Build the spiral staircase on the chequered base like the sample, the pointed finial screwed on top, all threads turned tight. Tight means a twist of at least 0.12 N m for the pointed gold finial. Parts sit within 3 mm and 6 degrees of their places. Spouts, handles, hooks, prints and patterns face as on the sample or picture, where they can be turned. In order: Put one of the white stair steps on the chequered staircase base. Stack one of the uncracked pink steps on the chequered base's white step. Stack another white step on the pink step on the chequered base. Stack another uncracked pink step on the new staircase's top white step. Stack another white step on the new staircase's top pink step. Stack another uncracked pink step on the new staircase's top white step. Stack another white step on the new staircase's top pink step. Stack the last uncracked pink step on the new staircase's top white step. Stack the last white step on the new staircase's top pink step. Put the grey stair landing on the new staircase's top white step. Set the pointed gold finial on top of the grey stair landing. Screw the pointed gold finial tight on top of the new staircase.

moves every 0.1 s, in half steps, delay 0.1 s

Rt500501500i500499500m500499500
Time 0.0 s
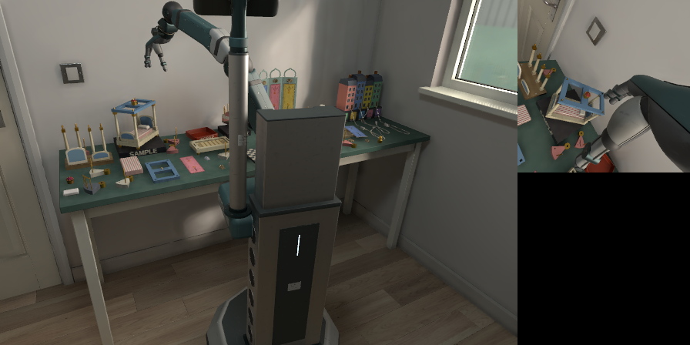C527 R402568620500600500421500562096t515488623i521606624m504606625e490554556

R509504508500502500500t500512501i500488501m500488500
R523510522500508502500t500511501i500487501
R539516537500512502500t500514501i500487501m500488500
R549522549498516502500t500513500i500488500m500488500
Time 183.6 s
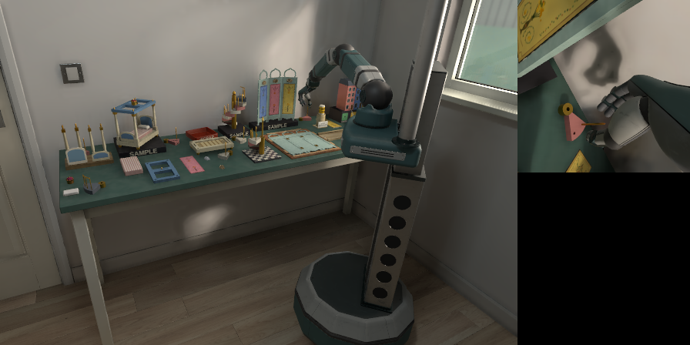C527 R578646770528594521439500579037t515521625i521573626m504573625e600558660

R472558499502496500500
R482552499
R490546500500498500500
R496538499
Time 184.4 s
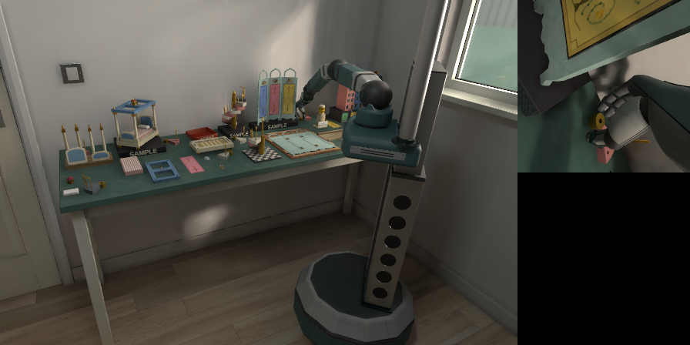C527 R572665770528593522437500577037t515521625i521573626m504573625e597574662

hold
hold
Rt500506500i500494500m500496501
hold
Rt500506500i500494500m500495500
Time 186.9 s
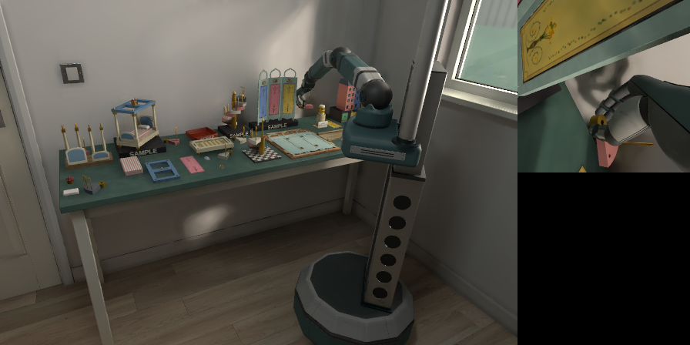C527 R572643770528593523437500577017t516531624i521561625m504564625e598560660

R500394500
R498394498498502502500
R487396490495504503500
R477398482491506507500t501522493
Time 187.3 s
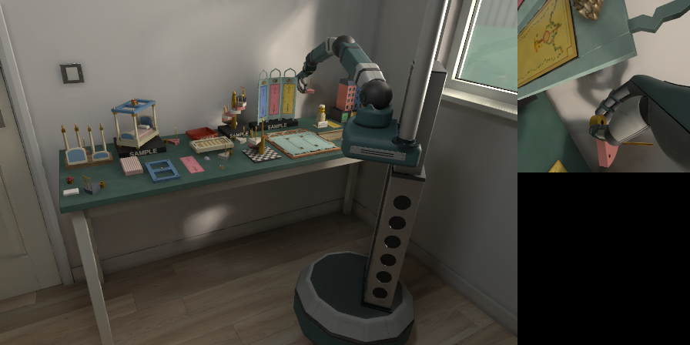C527 R571620769527594521437500578017t516531624i521561625m504564625e599547656

R473400479491508507500
R475400480491508507500
R475400478490508509500
R468406472489510508500
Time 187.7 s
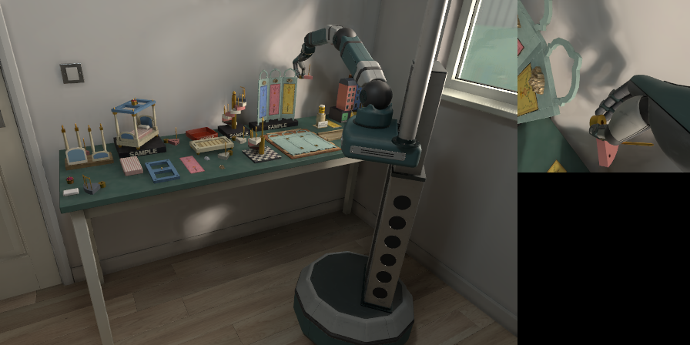C527 R565598764523596514442502581017t515531624i521561625m504564625e597540651

R457426454482514511500
R449446439477520515500
R446460434475522514500
R442468436476524512500
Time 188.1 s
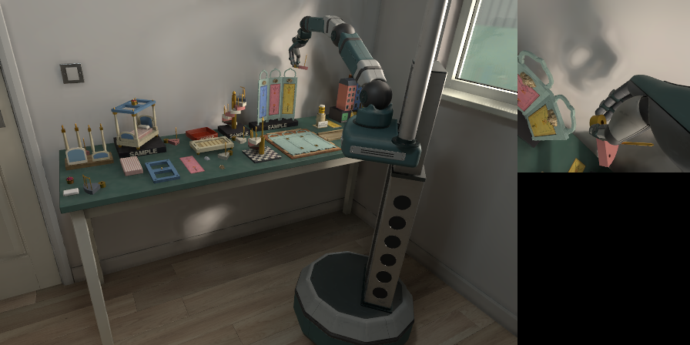C527 R555583753514599498452509587017t515531624i521561625m504564625e595535648

R441480438476524512500
R443488438476526510500
R446498436474526508500
R448510437475526506500
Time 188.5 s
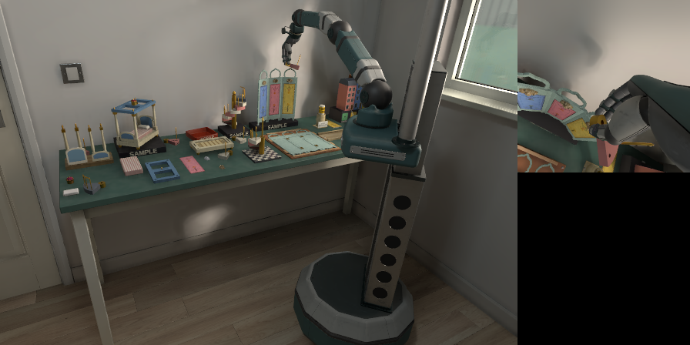C527 R543579738503597478468522592017t515531624i521561625m504564625e590533644

R447518441477526504500
R446518445477528502500
R449520443477528502500
R453522440478528500500
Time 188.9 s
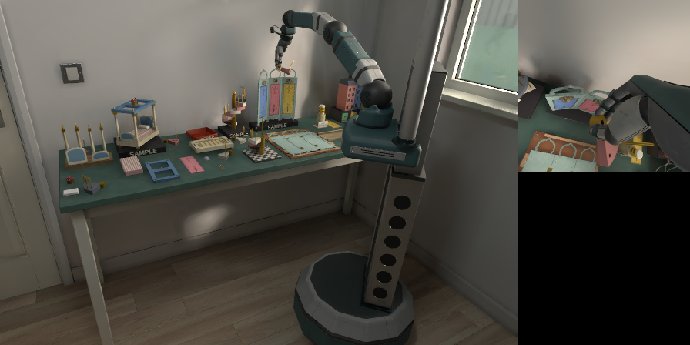C527 R531582725494592461486538592017t515531624i521561625m504564625e585533642

R458520434478530498500
R462520435480530497500
R464520435481530495500
R466520434481530493500
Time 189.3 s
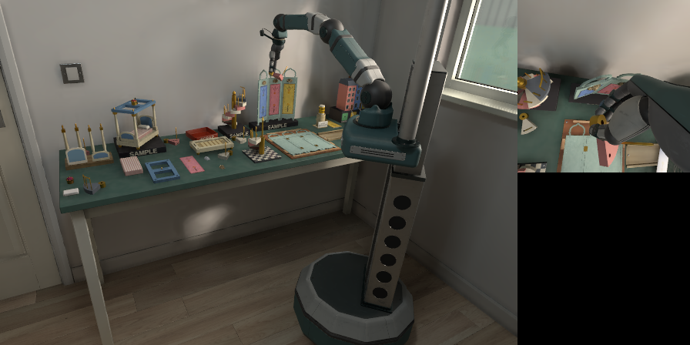C527 R521587710485585450507552585017t515531624i521561625m504564625e580531638

R468522434481530491500
R472520435484530489500
R476520435486530488500
R478520436486530486500
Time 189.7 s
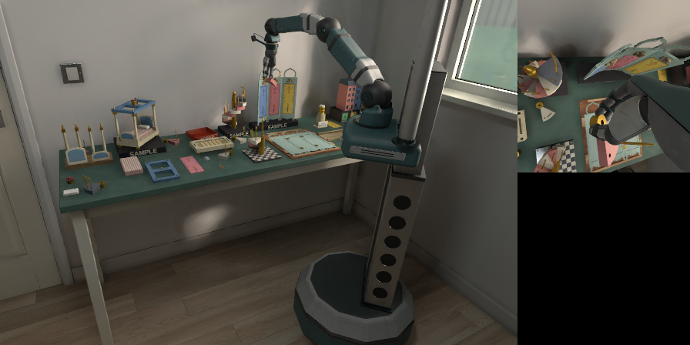C527 R514592695478579443530561573017t515531624i521561625m504564625e576529633

R480520436486530484500
R482520438488530484500t500521492
R486518439491530482500
R490518440491530480500
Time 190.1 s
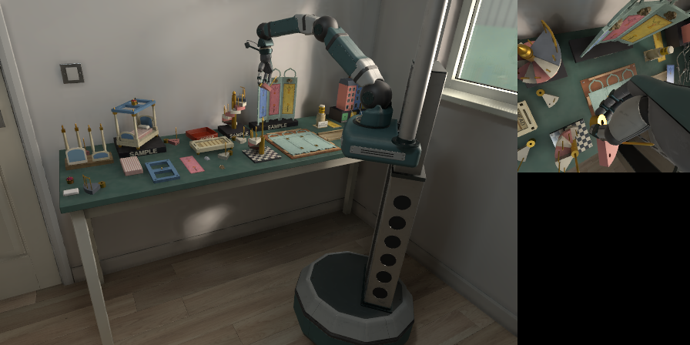C527 R510596681474577442553562558017t515531624i521561625m504564625e572528629

R490518440493528481500
R491518442493528479500
R496518440496528477500
R497518443498526477500
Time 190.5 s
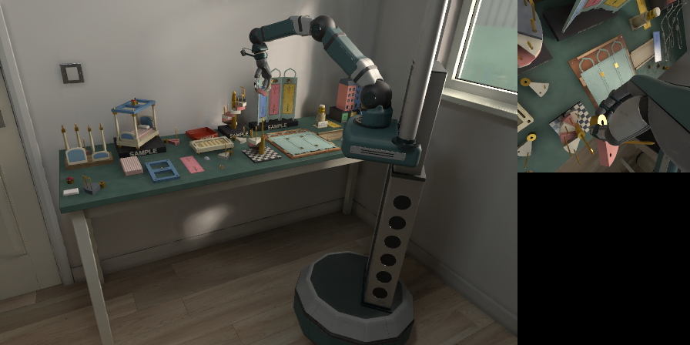C527 R508600668473578444574554540017t514531624i521561625m504564625e569528624

R501518443498526475500
R503518446500526476500
R503518446502526474500
R505516446502524474500
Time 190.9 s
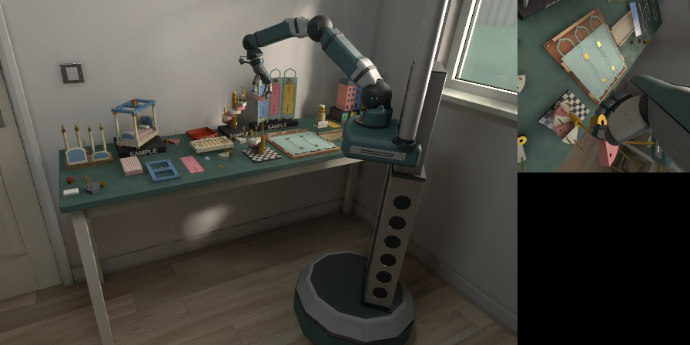C527 R508605655477583449589539523017t514531624i521561625m504564625e565527620

R506518448504524474500
R508518451507524473500
R512516453507522473500
R511516457508518475500
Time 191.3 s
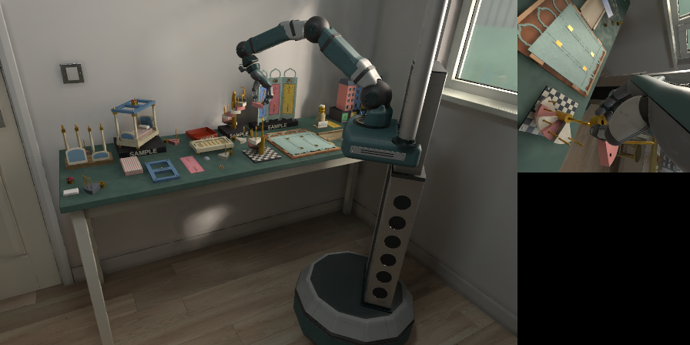C527 R510609644486589456598519507017t514531624i521561625m504564625e562528616

R510514463508516479500
R509510471507514481500
R508508477507510485500
R505506485504506490500
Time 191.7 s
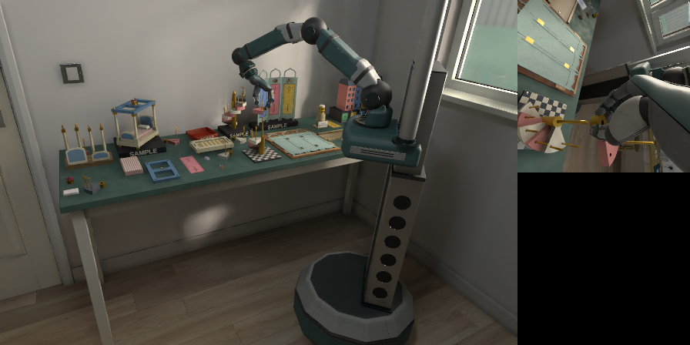C527 R512612636496593463600503496017t514531624i521561625m504564625e559529613

R503502492
hold
hold
R500500502
hold
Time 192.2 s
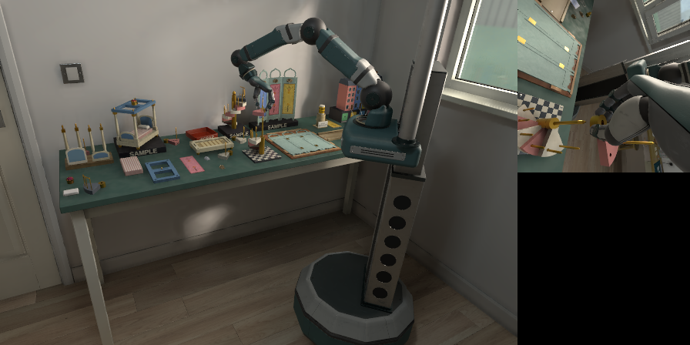C527 R513612635498593464600500495017t514531624i521561625m504564625e558529612

R502504502t502521492m501491496
R503512505496496501500
R501514504
R500508502498498502500
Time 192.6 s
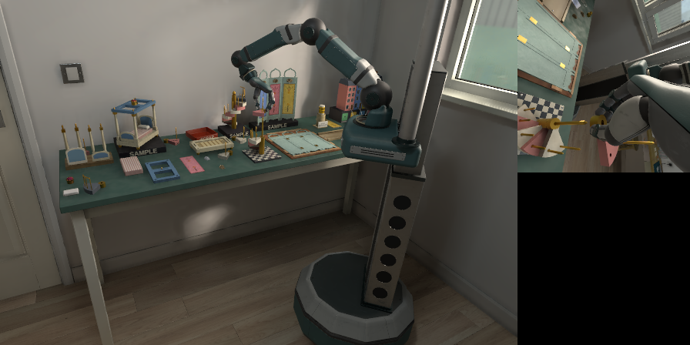C527 R513614635498593463600501496017t515531624i521561625m504564625e558530612

hold
hold
hold
R500506500
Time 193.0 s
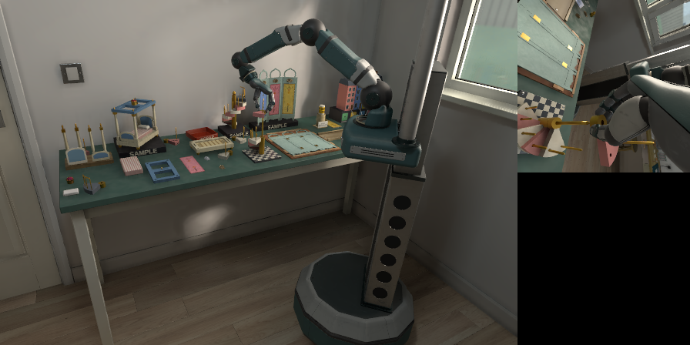C527 R513615636498592462600501497017t515531624i521561625m504564625e558530613

R502512500
R502516500
R500516500500498502500
R500514500
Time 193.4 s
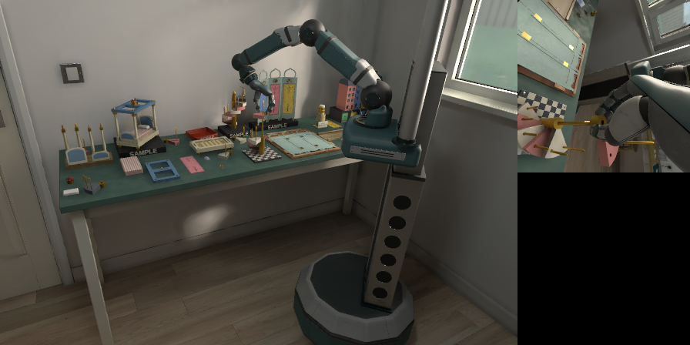C527 R513617636497592462600501497017t515531624i521561625m504564625e557531613

R500514498500500500500
R500516500
R500520500
R500520500
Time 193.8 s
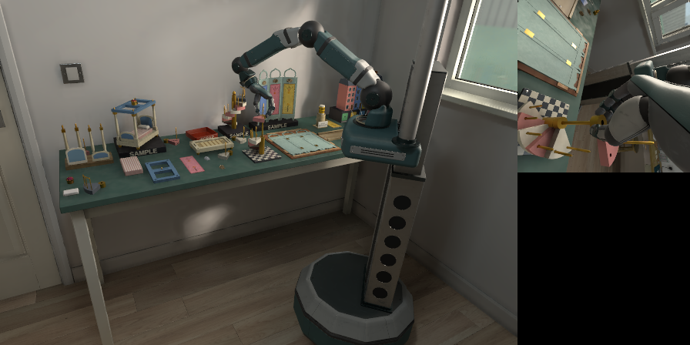C527 R513620635497592462600502497017t515531624i521561625m504564625e556532613

R500520500
R500518500
R500512500
R500506500
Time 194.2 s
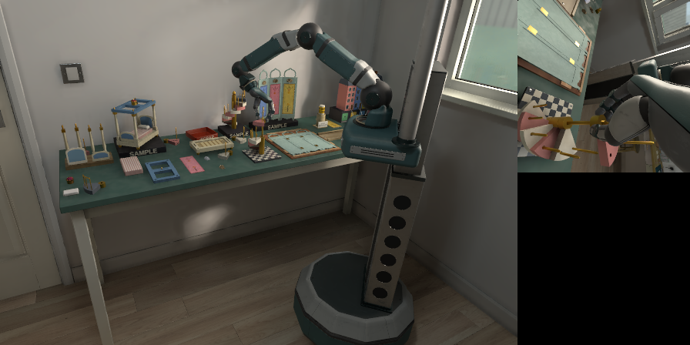C527 R513625635497592462600502497017t515531624i521561625m504564625e555534614

hold
hold
hold
R500500502
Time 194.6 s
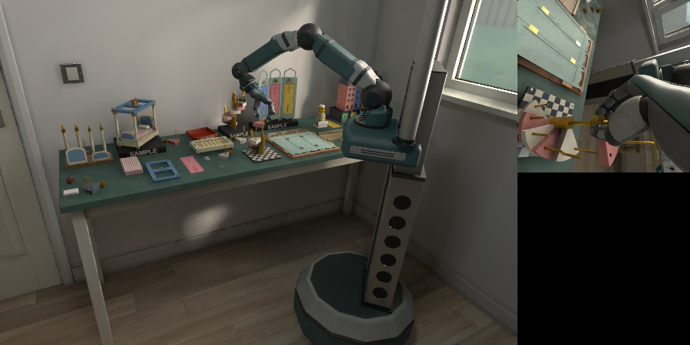C527 R513626635497592462600502497017t515531624i521561625m504564625e555534614

R500504502
R500508500
R500510500
R500510500t503521493i500486495
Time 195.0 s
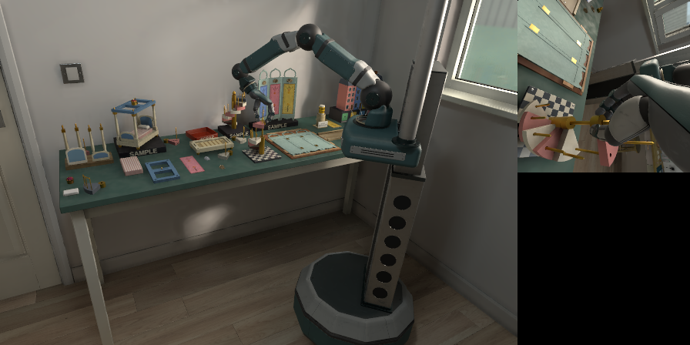C527 R513627635497592462600502497017t515531624i521561625m504564625e555535614

R500510500
R502508500
hold
R500500502
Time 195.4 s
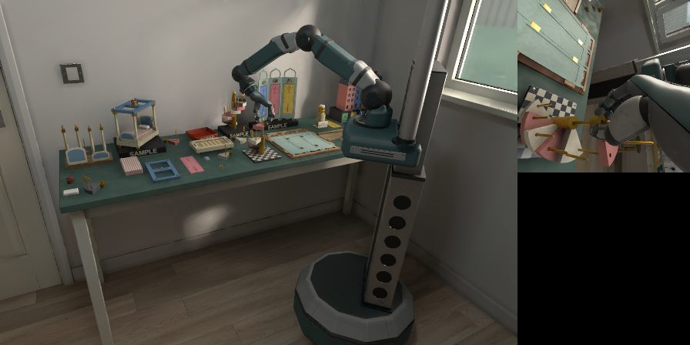C527 R513629635497592462600502497016t515531624i522560625m504564625e554536615

hold
hold
R500508502
R500518502498498502500
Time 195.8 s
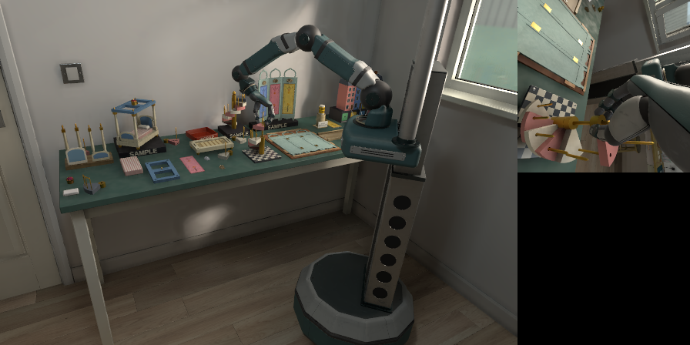C527 R513629635497592462600502497016t515531624i522560625m504564625e554536615

R500526502
R500530502
R500532500
R500532502498498502500
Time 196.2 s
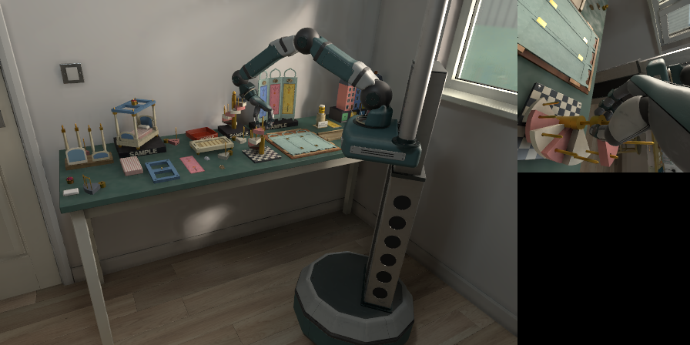C527 R513635635497592461600502498016t515531624i522560625m504564625e553538615

R500528502
R500524500
R500518500
R500512502
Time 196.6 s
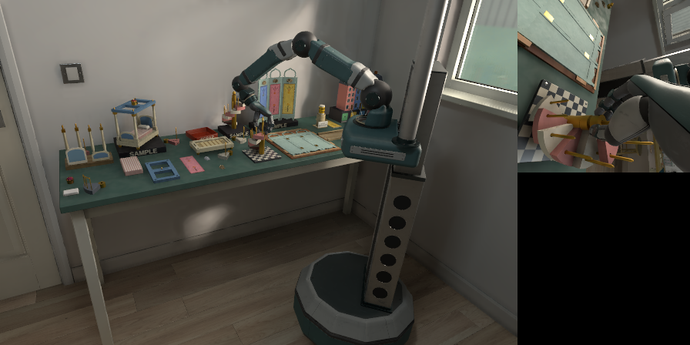C527 R513641635497592460600503499016t515531624i522560625m504564625e551542616

R500506502
hold
Rt504522492i498488495
hold
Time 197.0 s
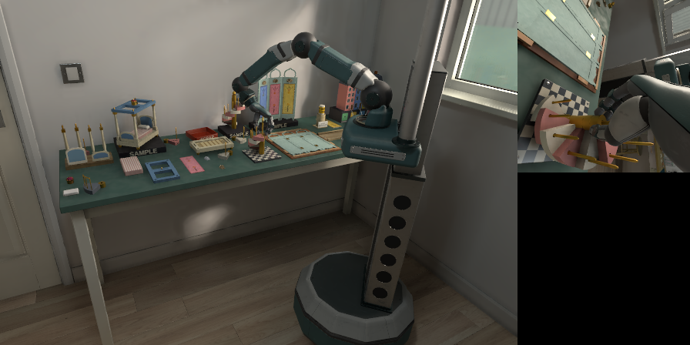C527 R513642635497592460600503499016t515531624i522560625m504564625e551543617

R500500500
hold
hold
hold
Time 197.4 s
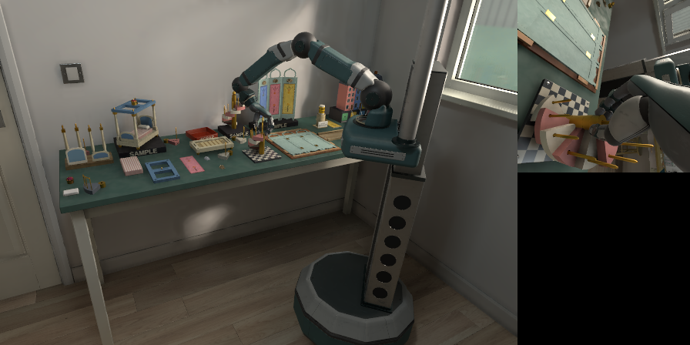C527 R513642635497592460600503499016t516531624i521561625m504564625e551542617

Rt503518494i500489496m500492497
Rt501508498i500495499m500497499
Rt500499500i500501500m500501500
Rt500497500i499503500m500503500
Rt500496500i499505500m500505500
